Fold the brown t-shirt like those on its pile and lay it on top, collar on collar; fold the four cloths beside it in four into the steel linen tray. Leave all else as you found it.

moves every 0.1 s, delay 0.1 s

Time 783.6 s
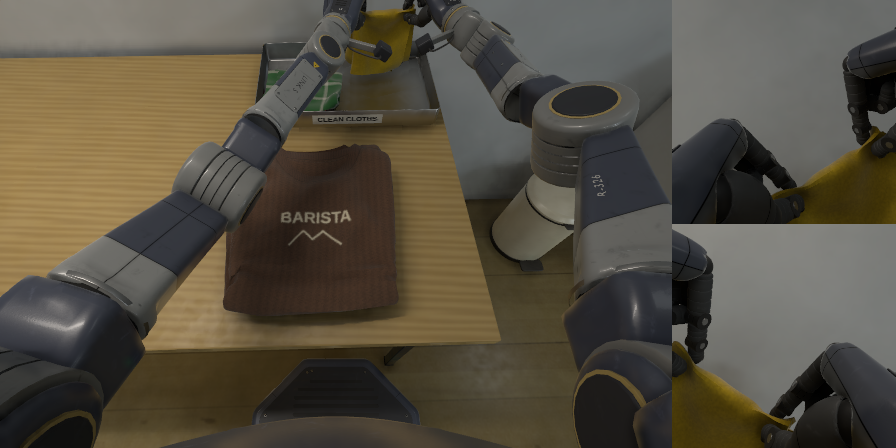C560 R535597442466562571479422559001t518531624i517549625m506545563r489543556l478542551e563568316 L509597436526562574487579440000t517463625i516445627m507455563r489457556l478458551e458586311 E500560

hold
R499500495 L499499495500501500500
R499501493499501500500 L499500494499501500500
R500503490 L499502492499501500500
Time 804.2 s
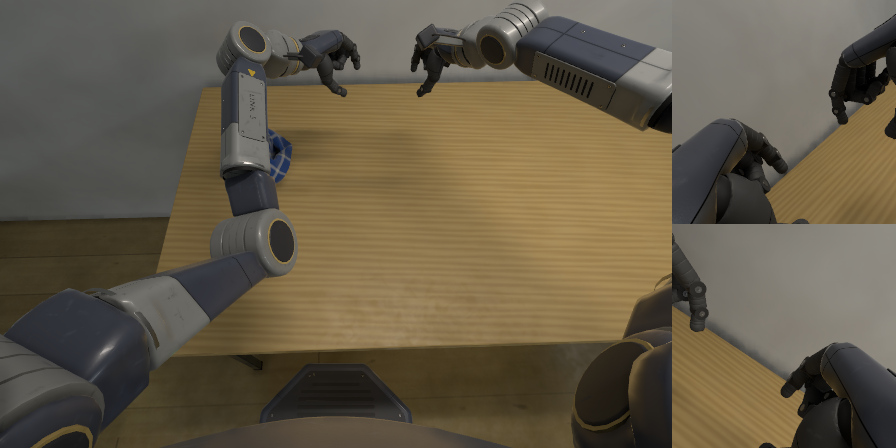C560 R537608397480597517487480597029t515516624i515578625m506543575r490541566l478539560e598552299 L502608398553584513456540420029t515484624i515422625m507457574r490460566l479461559e467601298 E500560

hold
L499498499501500499500
L499496500503500498500
L499493502505500497500
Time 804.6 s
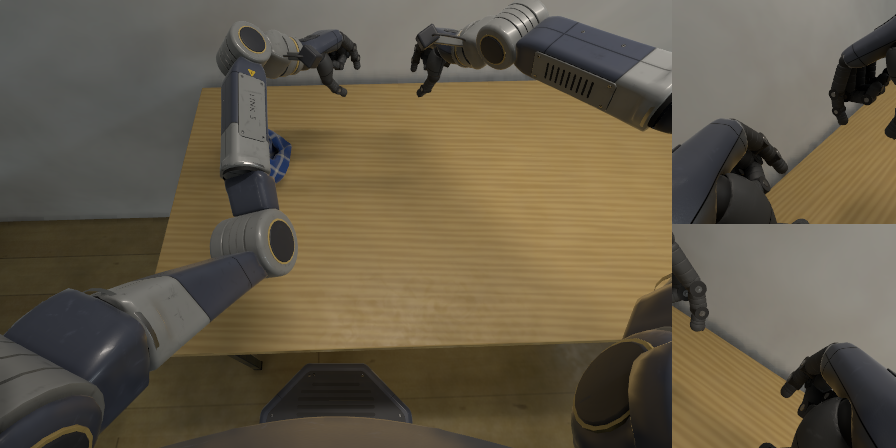C560 R537608397480596517487480597029t515516624i515578625m506543575r490541566l478539560e597552299 L502608398553583514456542420029t515484624i515422625m507457574r490460566l479461559e467602298 E500560

L500490503507499496500
L500487504509499495500
L500485504510499494500e496504498
L498483505512498494500e495506497
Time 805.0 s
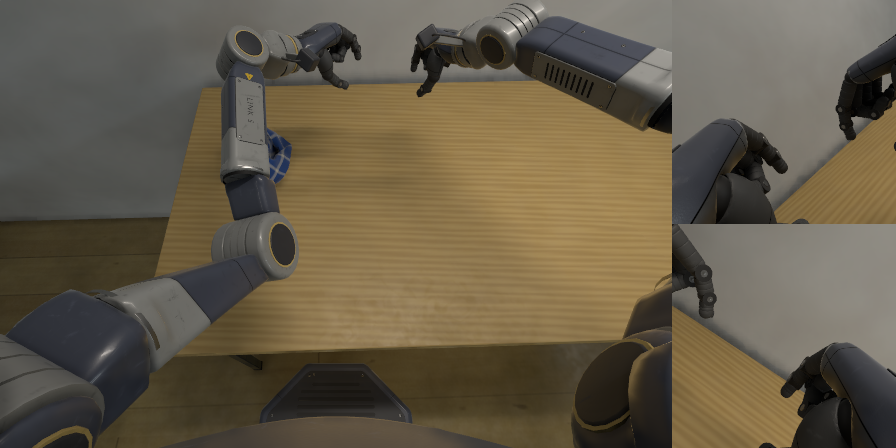C560 R537608397480596517487480597029t515516624i515578625m506543575r490541566l478539560e597552299 L502603400558578524460553425029t515484624i515422625m507457574r490460566l479461559e467603297 E500560

L495480506513496493500e497506496
L493476506514495491500e498506495
L490475505515494490500e497507494
L486474506516492490500e497508493
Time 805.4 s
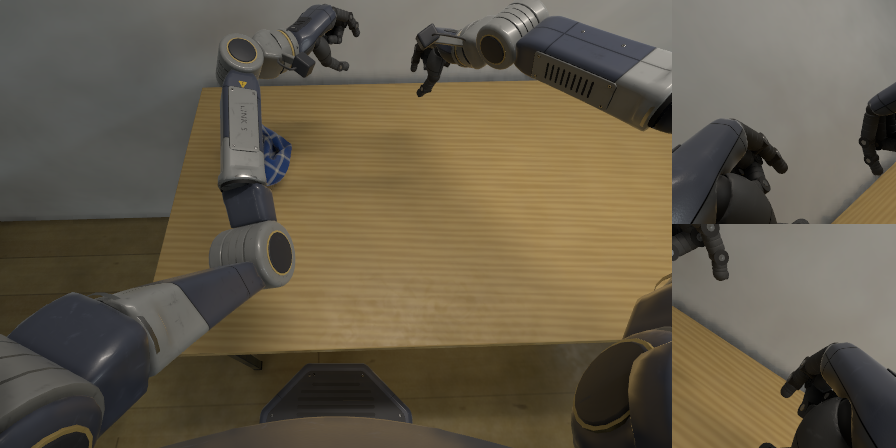C560 R537608397480596517487480597029t515516624i515578625m506543575r490541566l478539560e597552299 L501594404564564542471571436029t515484624i515422625m507457574r490460566l479461559e465606295 E500560

L481473505516489490500e497508493
L476473505516487490500e497508492
L471475503515486489500e497508492
L466477502513485488500e497509491
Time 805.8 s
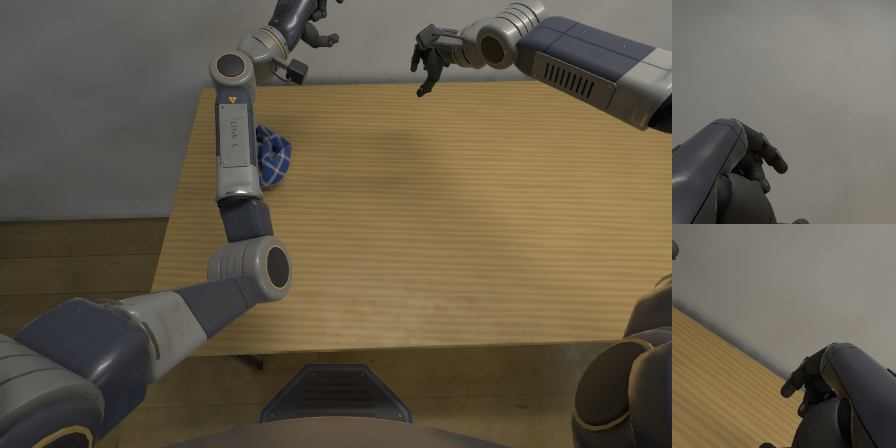C560 R537608397480596517487480597029t515516624i515578625m506543575r490541566l478539560e597552299 L492581408563542565493587452029t515484624i515422625m507457574r490460566l479461559e464610291 E500560

L461480501510483488500e496509491
L457485499508481489500e496509490
L454491497505480488500e496509489
L452499496502480488500e496510488
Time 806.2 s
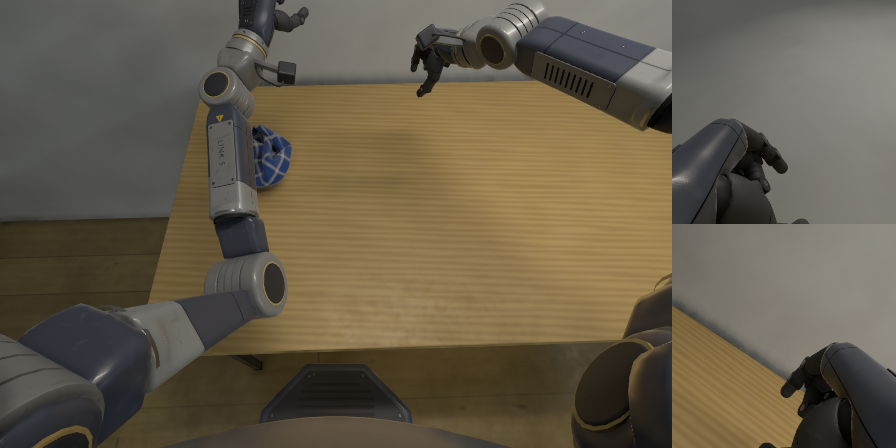C560 R537608397480596517487480597029t515516624i515578625m506543575r490541566l478539560e597552299 L474573409548521585519592466029t515484624i515422625m507457574r490460566l479461559e462615286 E500560

L452506495498481488500e496509489
L453514493494482488500e497509488
L456520491491483489500e497508487
L460527490488486490500e496507488
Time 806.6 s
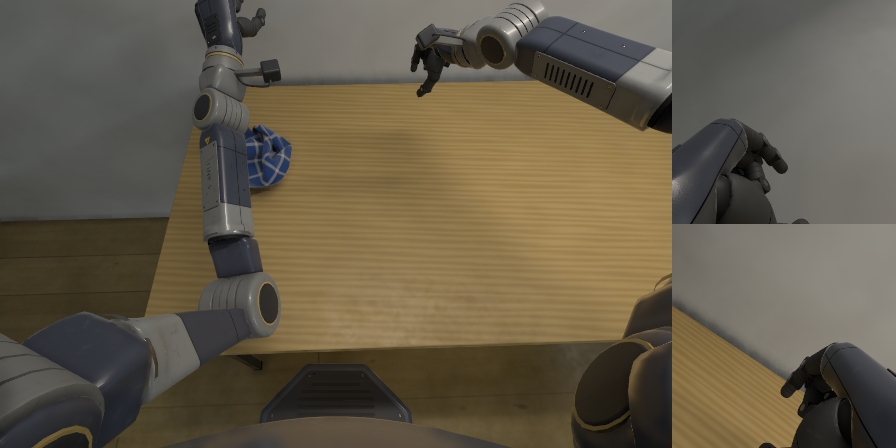C560 R537608397480596517487480597029t515516624i515578625m506543575r490541566l478539560e597552300 L453577408526520594544585470029t515484624i515422625m507457574r490460566l479461559e459619280 E500560

L464532489486488490500e495507489
L467537487483491491500e495507490
L470538486481493493500e493506491
L473538484479496495500e489505493
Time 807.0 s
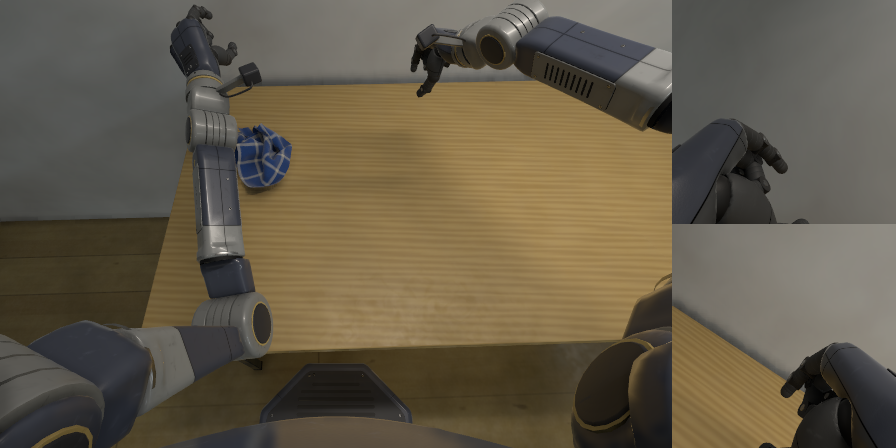C560 R537608397480596517487480597029t515516624i515578625m506543575r490541566l478539560e597552300 L437593403515539591560569460029t515484624i515422625m507457574r490460566l479461559e456623274 E500560

L473537481478499497500e486505495
L473533478477503500500e484504498
L472528475477506503500e481502500
L473521472479509505500e479501501
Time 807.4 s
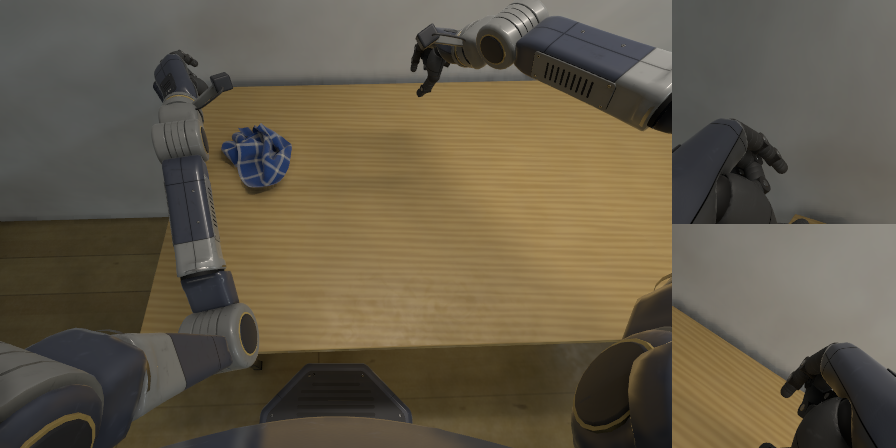C560 R537608397480596517487480597029t515516624i515578625m506543575r490541566l478539560e598552300 L426610394516566573561551440029t515484624i515422625m507457574r490460566l479461559e449625272 E500560

L476515470482512506500e479501501
L481510469484514506500e480500501
L486507469487516507500e481500501
L491505469489517507500e482500499
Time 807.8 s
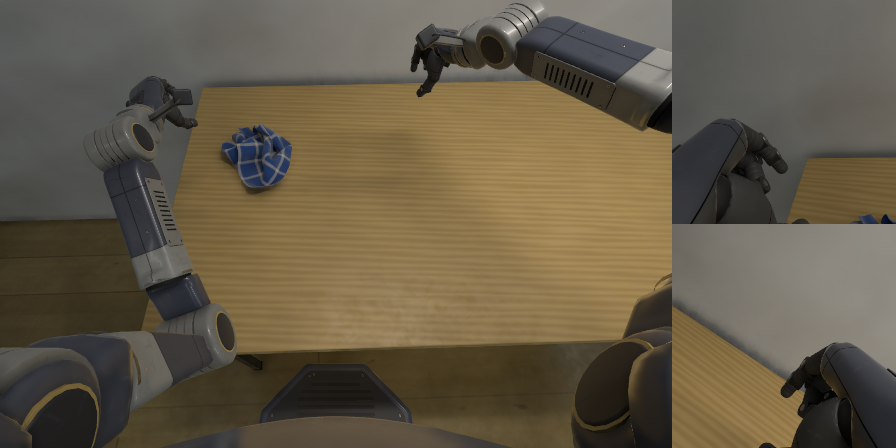C560 R537608397480596517487480597029t515516624i515578625m506543575r490541566l478539560e598552300 L417617380521584550544538419029t515484624i515422625m507457574r490460566l479461559e441626271 E500560

L494503469491518507500e483500498
L497501469493518507500e484500497
L499500469494518506500e486500497
L500499471496518506500e488500497
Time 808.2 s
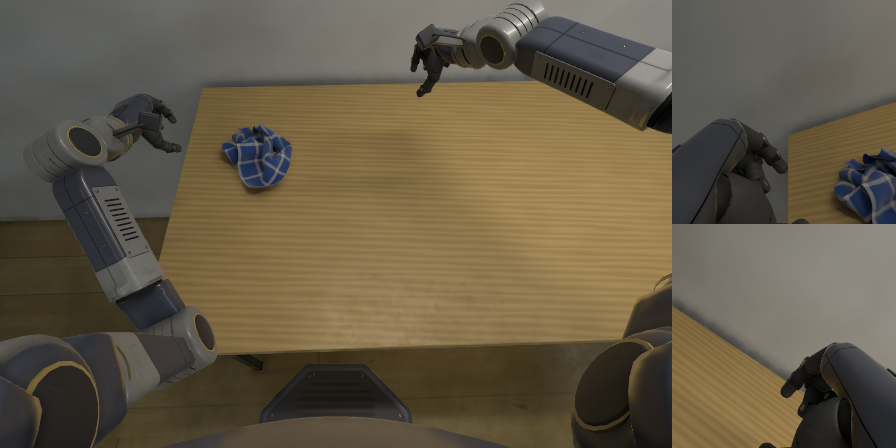C560 R537608397480596517487480597029t515516624i515578625m506543575r490541566l478539560e598552300 L415619367522592534517531406029t515484624i515422625m507457574r490460566l479461559e434626269 E500560

L500499473497517506500e489499497
L501499475498516505500e490499497
L502498477498514504500e491500497
L502498480499512504500e493500498
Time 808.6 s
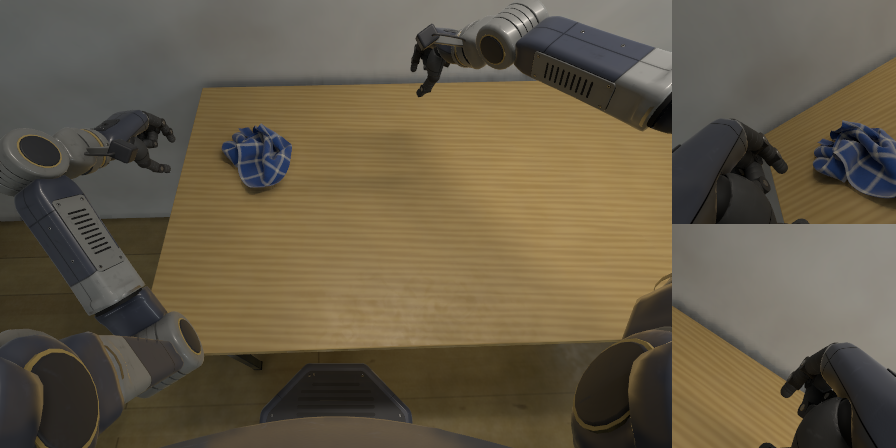C560 R537608397480596517487480597029t515516624i515578625m506543575r490541566l478539560e598552300 L415618355521594525490527404029t515484624i515422625m507457574r490460566l479461559e430626267 E500560

L501498484500510503500e494500498
L501499487500508502500
L501499490499506501500
L500499494
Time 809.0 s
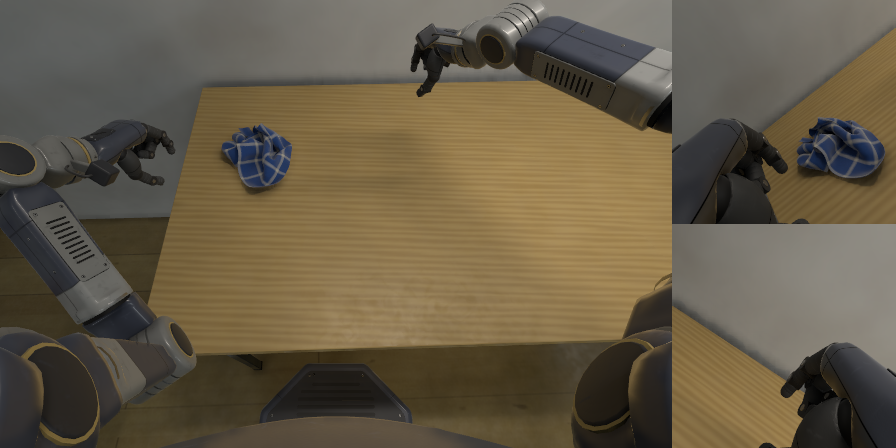C560 R537608397480596517487480597029t515516624i515578625m506543575r490541566l478539560e598552300 L416618349520596522476526407029t515484624i515422625m507457574r490460566l479461559e428626266 E500560

L500500498500501500500
L500500499
hold
hold
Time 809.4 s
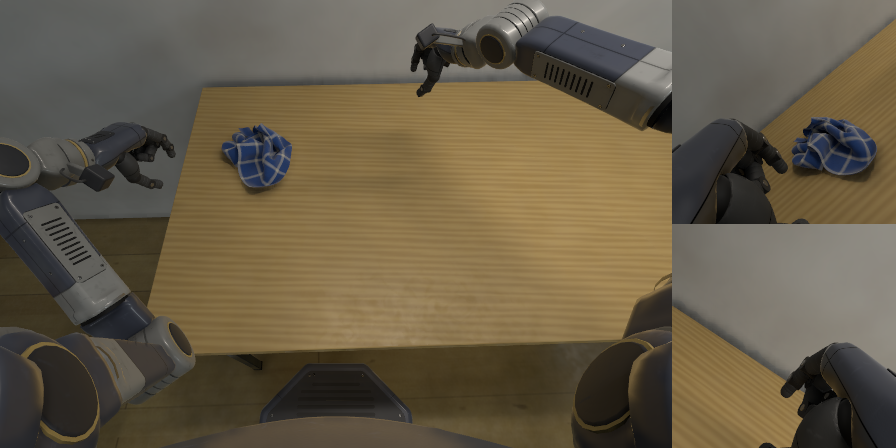C560 R537608397480596517487480597029t515516624i515578625m506543575r490541566l478539560e598552300 L416618348521596521474526407029t515484624i515422625m507457574r490460566l479461559e428626266 E500560

Li500499500
Lt500506501i501493501m499499508r500500503l500500501
Lt500515501i503483501m498491529r499500521l501503511
Lt500523500i505479500m498465547r497477548l499493536
Lt500522498i505482499m498446540r497450552l495462547
Li503489498m499451520r498437532l490436531
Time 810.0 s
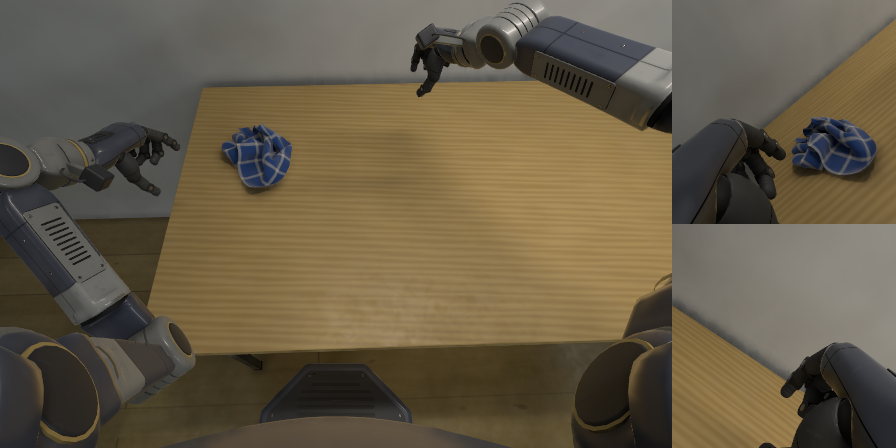C560 R537608397480596517487480597029t515516624i515578625m506543575r490541566l478539560e598552300 L416618348521596521474526407078t515506625i520400626m504427621r488441614l478454596e428626266 E500560

Li501494498m500471504r500454508l493444507
Lm500485500r501479498l498472495
Lr500492498l501490495
L502501500t500489501i500511501m500510500r500506499l501508503
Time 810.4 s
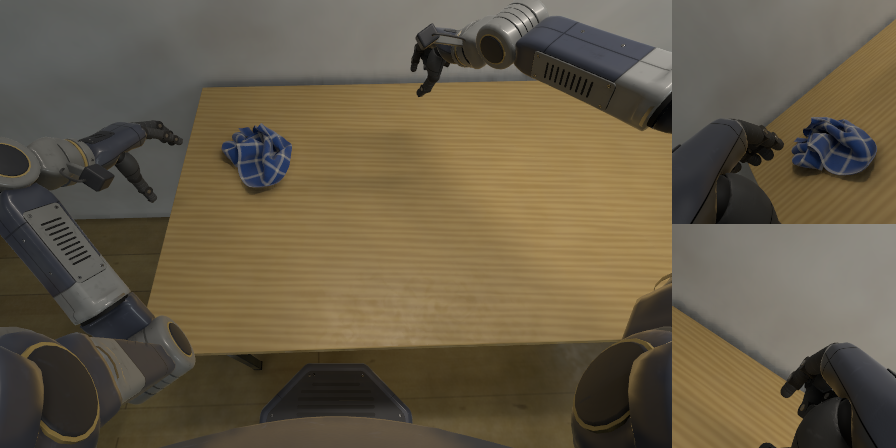C560 R537608397480596517487480597029t515516624i515578625m506543575r490541566l478539560e598552300 L416618348521596521474526407096t515512623i521395624m504395625r488395622l472400605e428626266 E500560

L507503501501500501500t500484502i500517502m500512500r500511500l501510504
L513507502502499501500t500486501i500515501m500511500r500512500l501508504
L518511504503499501500t500489500i500512500m500511500r500512500l500508502
L521515506503498501500t500490500i500511500m500512500r500512500l500514501
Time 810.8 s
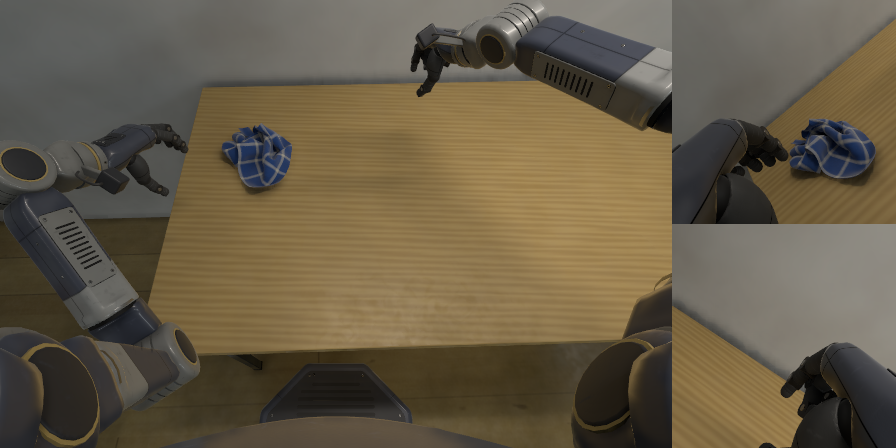C560 R537608397480597517487480597029t515516624i515578625m506543575r490541566l478539560e598552300 L421621349519595523475528407070t515495625i521413625m504409626r488408622l473410609e432628263 E500560

L523518508503498502500t500489500i500512500m500512500r500512500l500512500
L524520508504498502500t500490500i500512500m500512500r500512500
L523521509505498502500t500491500i500510500m500512500r500512500l500507499
L521521509504498501500t500491500i500505500m500506500r500510500l500505500
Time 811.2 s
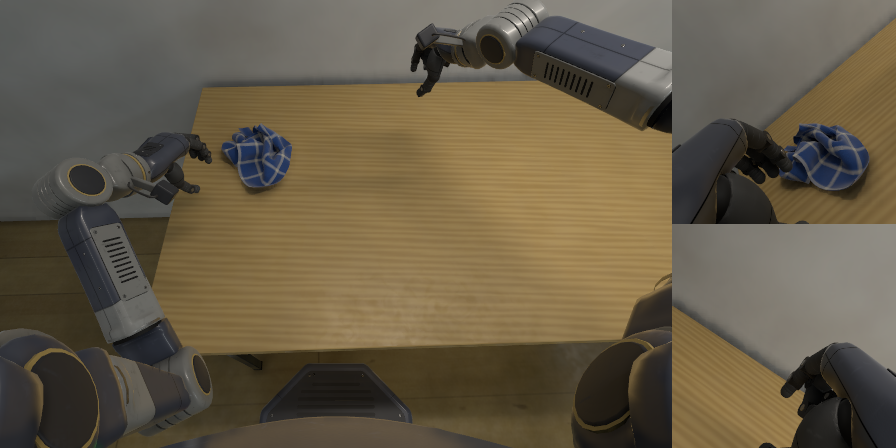C560 R537608397480597517487480597029t515516624i515578625m506543575r490541566l478539560e598552300 L430630354516594529477532408042t515483625i521427626m504425626r488424622l473423609e438630254 E500560

L519522509504498501500t500497500i500503500m500506500r500505500l500505500
L518523510504498502500t500496500r500503500
L516523510504498502500t500497499i500503499m500502499
L514524511504498501500t501490498i500505499m500503499
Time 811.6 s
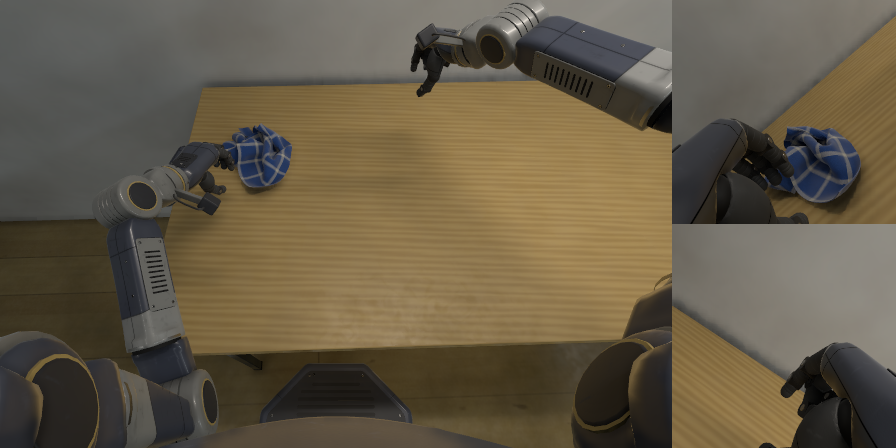C560 R537608397480596517487480597029t515516624i515578625m506543575r490541566l478539560e598552300 L438640359513593534479536409032t515477625i521431625m504430625r488430622l473428609e440630248 E500560

L513525511504499501500t500498500i501500500m500501500
L511524511504499502500
L510523510503498501500
L507519508503498501500i500499500m500499500
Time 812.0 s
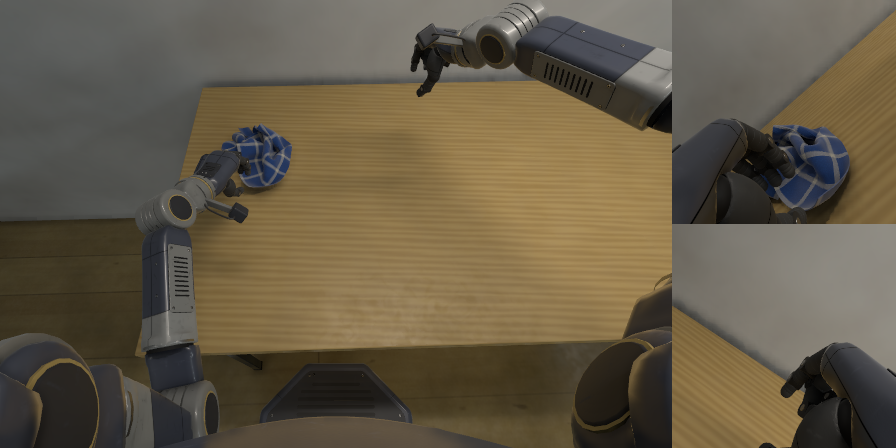C560 R537608397480596517487480597029t515516624i515578625m506543575r490541566l478539560e597552300 L443650364510591539480540411029t515475625i522431625m504431625r488430622l472428609e441630246 E500560

L505514506
L503509504
L501504502501500500500
hold
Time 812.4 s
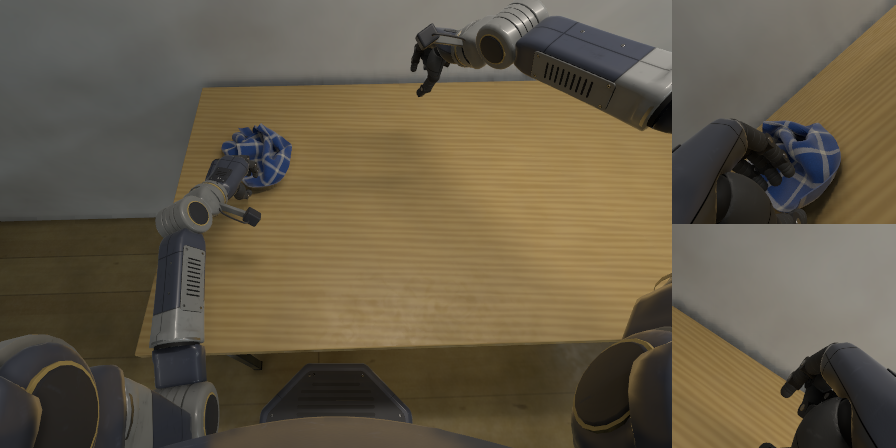C560 R537608397480596517487480597029t515516624i515578625m506543575r490541566l478539560e597552300 L445655366509591541480542411030t515475625i521431625m504430625r488430622l472428609e441630246 E500560

hold
hold
L500503501
L501508503
L502510503
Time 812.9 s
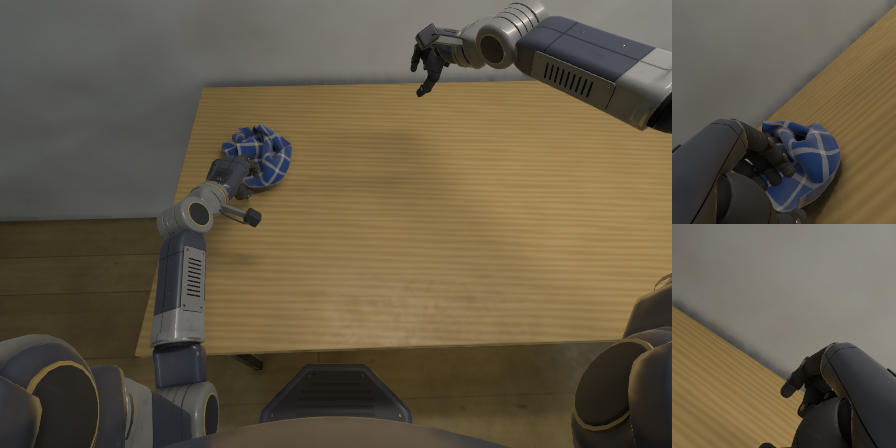C560 R537608397480596517487480597029t515516624i515578625m506543575r490541566l478539560e597552300 L445656367509591541480542412030t515475625i521431625m504430625r488430622l472428609e441630247 E500560

L502510503
L502510503
L502509503
L501505501
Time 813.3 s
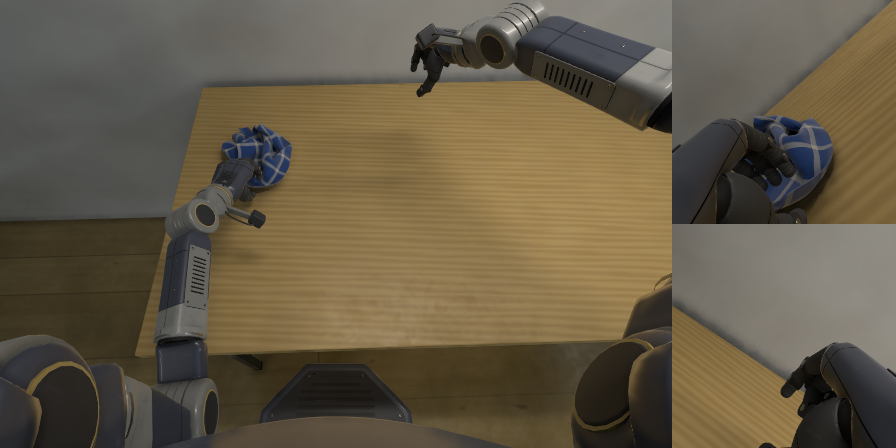C560 R537608397480596517487480597029t515516624i515578625m506543575r490541566l478539560e597552300 L446661369509591541480542411030t515475625i521431625m504430625r488430622l472428609e440630248 E500560

L500501500
hold
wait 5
L500500500
hold
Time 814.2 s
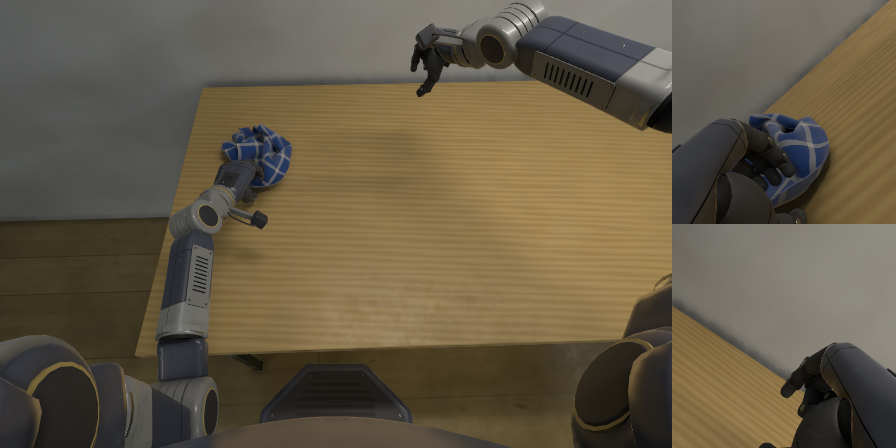C560 R537608397480596517487480597029t515516624i515578625m506543575r490541566l478539560e597552300 L446662369509591541480542412030t515475625i521431625m504430625r488430622l473428609e440630248 E500560

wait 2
Lt500494500i500504500m500505500r500505500l500505500
hold
Lt500494500i500504500m500505500r500505500l500505500
Lt500495500i500504500m500505500r500505500l500505500
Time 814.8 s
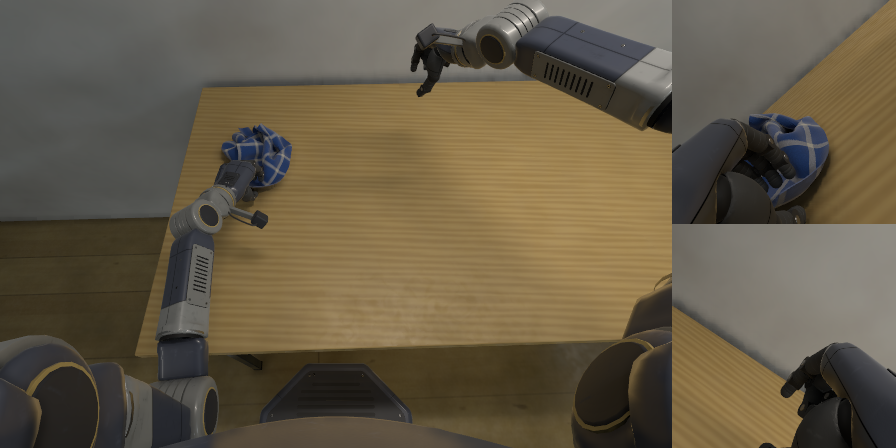C560 R537608397480596517487480597029t515516624i515578625m506543575r490541566l478539560e597552300 L446662369509591541480542412021t515470625i521434625m504435625r488435622l472432609e440630249 E500560

Lt500495500i500504500m500505500r500505500l500505500
Lt500495500i500504500m500505500r500505500l500505500
Lt500494500i500504500m500505500r500505500l500505500
Lt500495500i500504500m500505500r500505500l500505500
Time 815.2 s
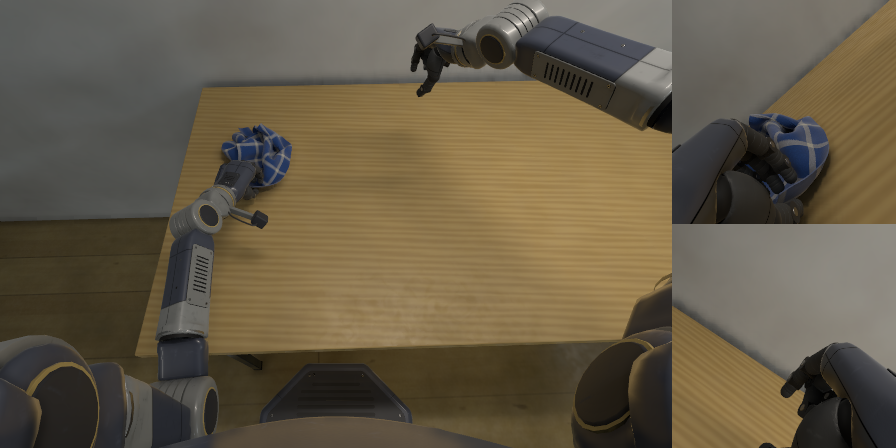C560 R537608397480596517487480597029t515516624i515578625m506543575r490541566l478539560e597552300 L446662369509591541480542412010t515465625i521439625m504440625r488440622l472438609e440630248 E500560

Lt500494500i500505500m500505500r500505500l500505500
Lt500494500i500505500m500506500r500505500l500505500
Lt500493500i500505500m500506500r500505500l500505500
Li500505500m500506500r500506500l501505500
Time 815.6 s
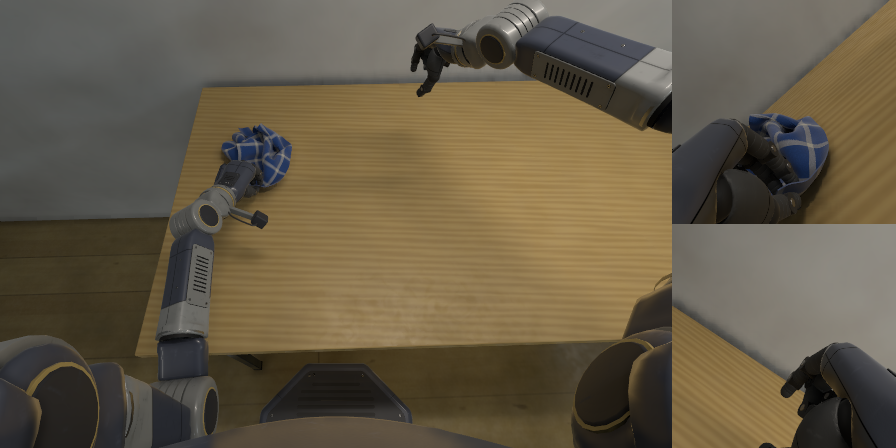C560 R537608397480596517487480597029t515516624i515578625m506543575r490541566l478539560e597552300 L446662369509591541480542412000t515459625i521444626m504447626r488447622l472444609e440630248 E500560

Lt500494499i500506500m500506500r500506500l501505500
Li499507499m500506499l500504500
Li499508498l500503500
L499500499t502478493i499511496m501507496
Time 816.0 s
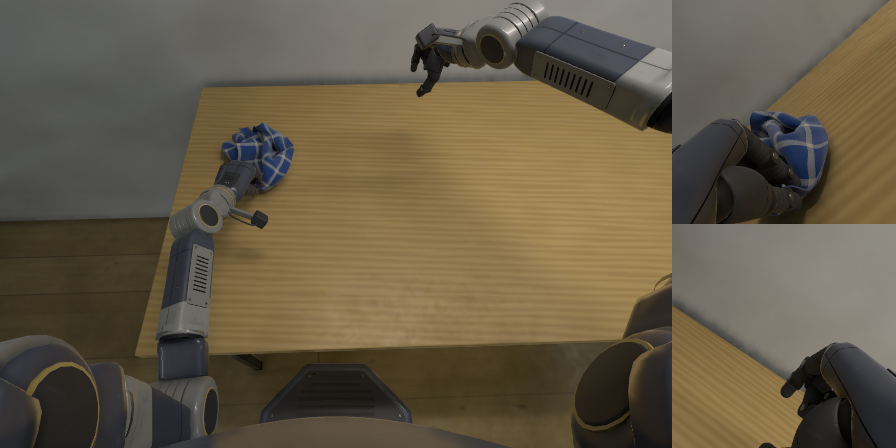C560 R537608397480596517487480597029t515516624i515578625m506543575r490541566l478539560e597552300 L446662369509591541480542412000t515460626i521446627m503450627r488453622l472450609e440630248 E500560

Lt504464484i498518492m502510494
Lt506453475i497524488m502513492
hold
hold
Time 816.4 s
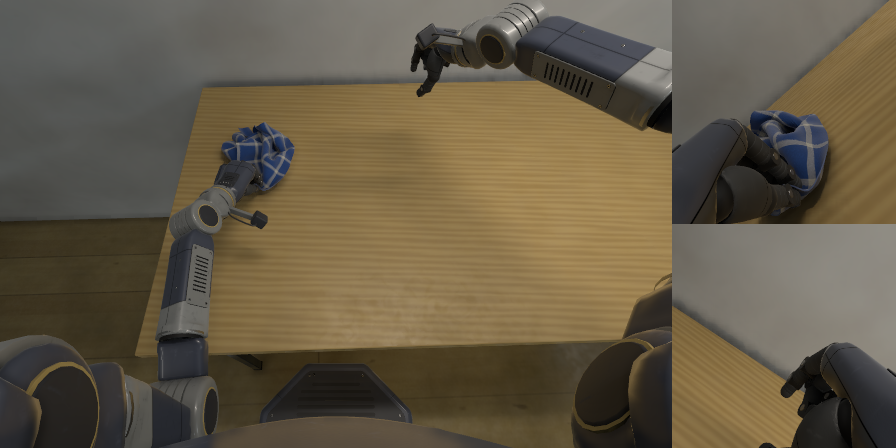C560 R537608397480596517487480597029t515516624i515578625m506543575r490541566l478539560e597552300 L446662369509591541480542412000t515456625i522446627m504451626r488453622l472451609e440630248 E500560

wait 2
L500500500
hold
L500499499
hold
